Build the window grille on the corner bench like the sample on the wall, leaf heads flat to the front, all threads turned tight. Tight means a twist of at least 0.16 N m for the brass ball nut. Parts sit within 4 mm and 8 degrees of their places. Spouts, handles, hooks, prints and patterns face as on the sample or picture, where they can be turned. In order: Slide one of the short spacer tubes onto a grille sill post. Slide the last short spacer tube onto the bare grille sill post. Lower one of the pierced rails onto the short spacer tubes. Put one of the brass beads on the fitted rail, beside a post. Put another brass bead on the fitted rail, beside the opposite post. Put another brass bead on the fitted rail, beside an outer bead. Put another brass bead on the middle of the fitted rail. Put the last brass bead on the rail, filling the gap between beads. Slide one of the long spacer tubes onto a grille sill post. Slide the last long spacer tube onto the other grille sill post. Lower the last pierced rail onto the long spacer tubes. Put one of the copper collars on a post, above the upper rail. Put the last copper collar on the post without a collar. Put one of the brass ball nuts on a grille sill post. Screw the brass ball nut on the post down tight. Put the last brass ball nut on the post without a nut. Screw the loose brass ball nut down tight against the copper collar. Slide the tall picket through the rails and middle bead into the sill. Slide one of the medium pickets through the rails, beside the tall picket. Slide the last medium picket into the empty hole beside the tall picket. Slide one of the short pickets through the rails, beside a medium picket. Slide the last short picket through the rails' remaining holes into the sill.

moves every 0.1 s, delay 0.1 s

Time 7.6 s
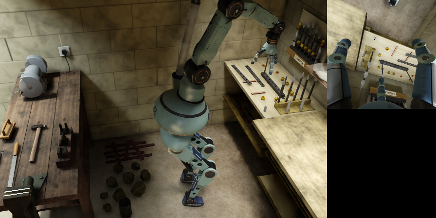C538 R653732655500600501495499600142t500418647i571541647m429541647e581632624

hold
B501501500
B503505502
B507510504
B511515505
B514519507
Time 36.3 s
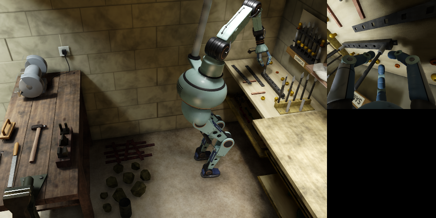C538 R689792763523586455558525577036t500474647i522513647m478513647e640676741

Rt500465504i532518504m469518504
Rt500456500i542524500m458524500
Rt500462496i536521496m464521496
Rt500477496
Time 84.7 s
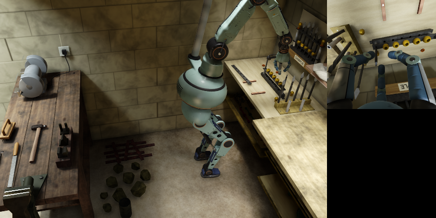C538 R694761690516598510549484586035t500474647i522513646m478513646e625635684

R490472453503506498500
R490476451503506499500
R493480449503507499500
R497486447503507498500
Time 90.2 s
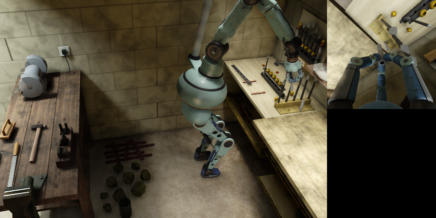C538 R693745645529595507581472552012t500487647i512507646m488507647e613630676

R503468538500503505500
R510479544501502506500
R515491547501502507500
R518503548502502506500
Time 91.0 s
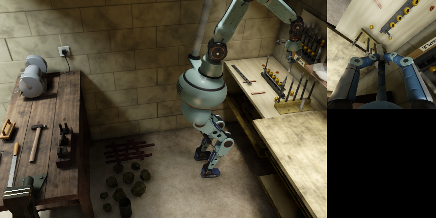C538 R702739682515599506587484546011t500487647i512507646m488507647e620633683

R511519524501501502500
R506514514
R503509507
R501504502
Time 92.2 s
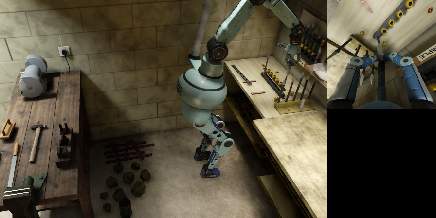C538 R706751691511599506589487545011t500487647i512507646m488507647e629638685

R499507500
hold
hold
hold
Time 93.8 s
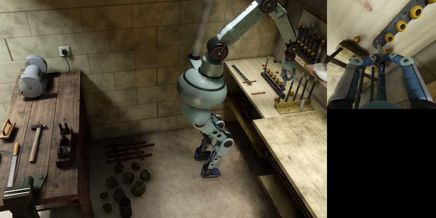C538 R706779691511599506589488545011t500487647i512507646m488507646e644649686

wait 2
R500500500t500506497i494496497m507495496
Rt500499500i499500500m501500500
Rt500498500i502501500m498501500
Rt500496500i504502500m497502500
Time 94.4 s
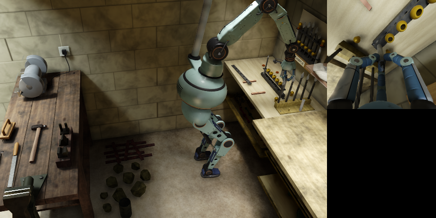C538 R706779691511599506589487545014t500486647i513507646m487508647e644649686

Rt500490500i509505500m492505500
Rm492505500
Ri505503500m495503500
Rt500498500
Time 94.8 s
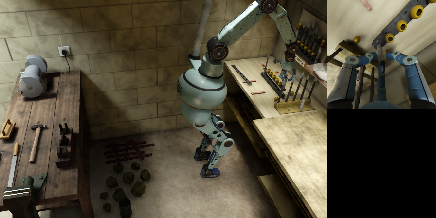C538 R706779691511599506589487545031t500476647i521512646m480512647e644649686

hold
hold
R500496500
R499490499
R497480499
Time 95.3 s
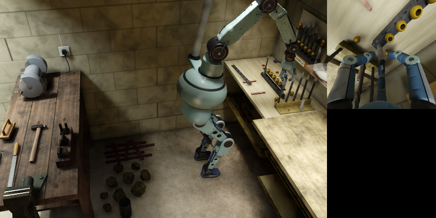C538 R706777691511599506589487545033t500475647i521512646m479512647e643648686

R496470498
R492465494500498498500
R484464487501494495500
R476466477502491492500
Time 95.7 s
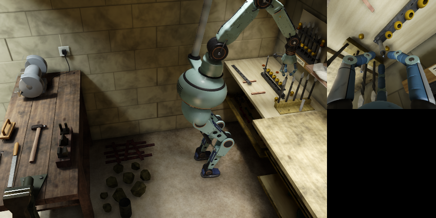C538 R702763688515599507586484548033t500475647i521512646m479512647e631639684

R470471468503489490500
R467479461503489490500
R467487457502489490500
R474490453501489490500
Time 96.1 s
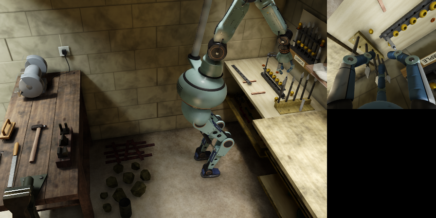C538 R689753672529595515574469560033t500475647i521512646m479512647e613630680

R484488450501489490500
R496486449500489490500
R506486451499490490500
R515494457499491491500
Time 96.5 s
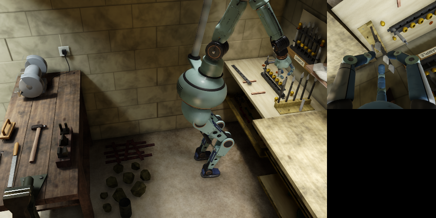C538 R687746651540589521558457569033t500475647i521512646m479512647e611630675

R523506466499492492500
R529520477499494494500
R533532488499495495500
R534541497499496496500
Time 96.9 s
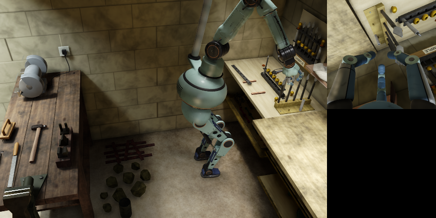C538 R699754640546585525546453575033t500475647i521512646m479512647e624637663

R533545503499498497500
R531546507499499498500
R529545510
R525540510499500499500
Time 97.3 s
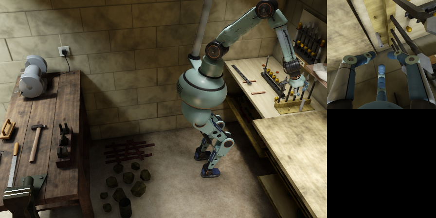C538 R712773642548584525543452577033t500475647i521512646m479512647e641650657

R520531509
R514524508
R510519507
R507512504
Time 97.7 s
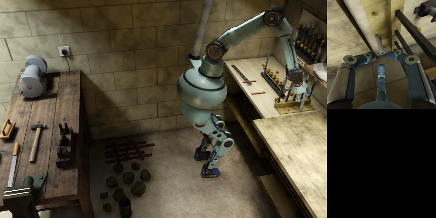C538 R719784645549584525543453577033t500475647i521512646m479512647e649658655

R503505502
hold
hold
R503504501
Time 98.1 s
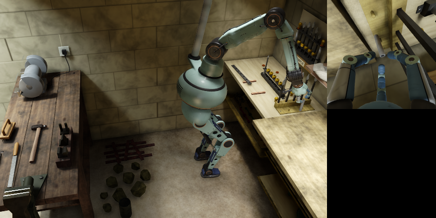C538 R720786645549584524543453577033t500475647i521512646m479512647e650659655

R505509503
R508514504
R509517505500500499500
R508514504
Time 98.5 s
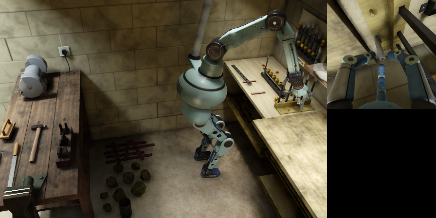C538 R723791647549584525543452577033t500475647i521512646m479512647e654664655

R505509503
R502504501500500500500
R501501500
hold
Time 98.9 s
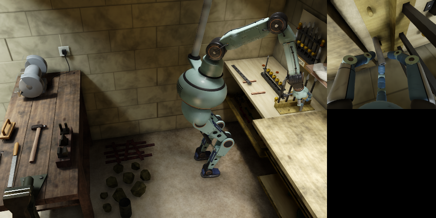C538 R724794648549584525542452577033t500475647i521512646m479512647e655666655

hold
Rt500506500i496498501m504497500
hold
Rt500506500i496498500m505497500
Rt500506500i494497500m505497500
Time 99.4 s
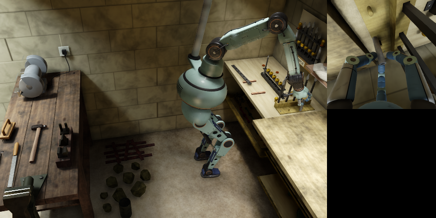C538 R724793647549583525542452577024t500481647i518510647m483510647e655666655

Rt500506500i494497500m505497500
Rt500506500i495497500m505497500
Rt500500499i494497499m500500499
Rt500504498i495497497m505497497
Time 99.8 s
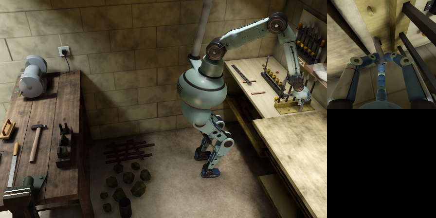C538 R724793647549584525542452577016t500485648i514508648m485509648e655666655

Rt500509496i491494495m511493494
Rt500511495i491494494m513493494
R500499500
R500494500t500509496i490494495m511494495
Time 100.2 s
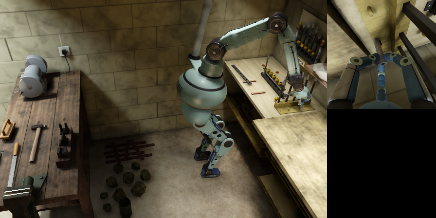C538 R724793647549584525542452577013t500486647i513507647m487507646e655666655

R499487499t500508496i490494494m510495495
R493480495501501500500
R487475490502502500500
R479468486503503499500t500509496i488494494m511494495
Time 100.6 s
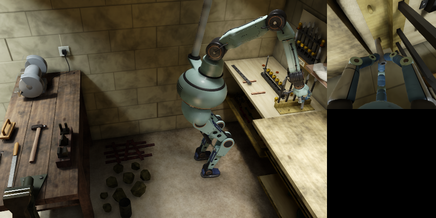C538 R722786645550583525544451576013t500486647i513507647m487507646e651660655

R472462483504504499500t500511495i487493493m512493493
R469459484505505500500t500512494i485493492m514493492
R468458488505505501500
R468457495504505501500m513493493
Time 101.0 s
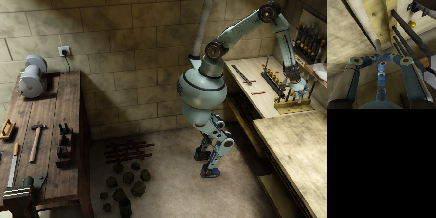C538 R709769639552581526548446569012t500487647i513507647m488507646e637647656

R469456503504505501500i486492492
R473458517503505502500
R477461528501505503500
R482465538500505503500
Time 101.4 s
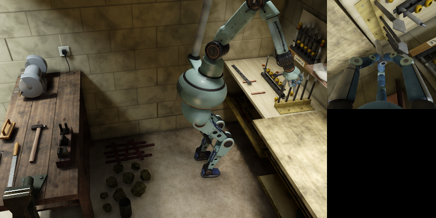C538 R697751645552581525555445563012t500487646i513507647m487507646e620634667

R486470545500505503500
R491475548499504504500
R494478550499503504500
R496481552499503503500
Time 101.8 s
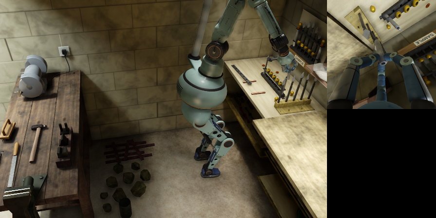C538 R692739665550584520562449560012t500487646i513507647m487507646e604627681

R497484553498503503500
R498489554498504503500
R500494555499505504500m513494494
R501501554499505504500
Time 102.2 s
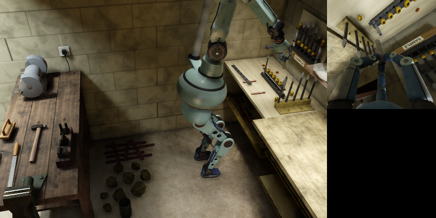C538 R691735688546587515568454558012t500487646i513507647m487507646e594626684

R502506553499505503500
R502509555499505502500
R502510555499505503500
R501509554499505503500
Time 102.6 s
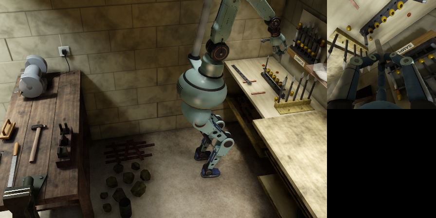C538 R692738712543590509574459554012t500487646i513507647m487507646e600627685

R501509555499505503500
R501508554499505503500
R501507555499505502500
R500507553499505502500
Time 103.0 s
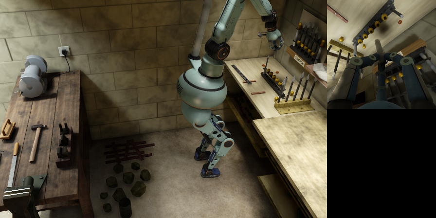C538 R692742735540592503579464549012t500487646i513507647m487507646e611630694

R500508550499504502500
R500508543499503502500
R500508535499503502500
R500507522t500511495i485492492m514495493
